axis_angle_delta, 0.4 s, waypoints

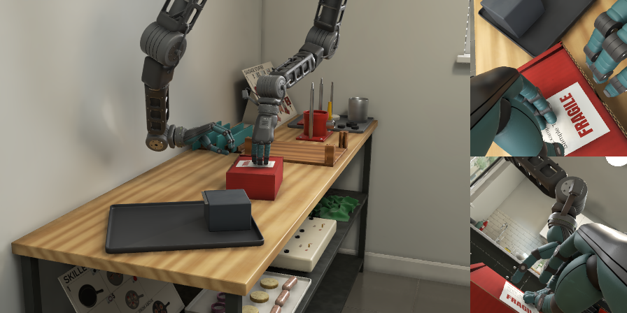R -53 -154 126, 62 52 -59, 40 44 81, 14, tips 15 32 124, 21 61 125, 4 61 126, -13 62 122. L 15 -88 100, -30 21 -93, -60 72 35, 25, tips 15 -26 124, 21 -66 125, 4 -67 125, -13 -69 122. Base. Camera 1414 -1335 589, -75 62 -25, 63 77 1

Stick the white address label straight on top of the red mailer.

right position: -0.6 -0.5 2.0; rotation: 0.10 -0.30 0.95 0.1; gripper: 4.8; thumb: 0.0 -1.8 0.0; index: 0.0 1.8 0.0; middle: 0.0 1.6 0.0; ring: 0.0 1.4 0.0
left position: -2.8 -0.2 -0.7; rotation: 0.59 0.79 -0.18 0.9; gripper: 4.1; thumb: 0.0 0.0 0.0; index: 0.2 -1.8 0.2; middle: 0.0 -1.4 0.4; ring: 0.0 -0.1 0.1
base: 0.0 0.0 0.0
